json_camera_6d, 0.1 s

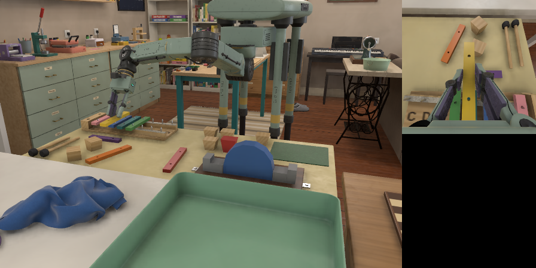R -333 -83 1292, -19 95 -24, -95 -11 31, 25. Base. Camera 471, 0 -94 -34
{"arm": {"position": [-0.333, -0.083, 1.292], "rotation": [-0.265, -0.282, -0.922, -0.946, -0.110, 0.305], "gripper": 0.025}, "base": [0.000, 0.000, 0.000]}

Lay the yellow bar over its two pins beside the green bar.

{"arm": {"position": [-0.285, -0.093, 1.324], "rotation": [-0.272, -0.277, -0.922, -0.945, -0.104, 0.310], "gripper": 0.016}, "base": [0.000, 0.000, 0.000]}
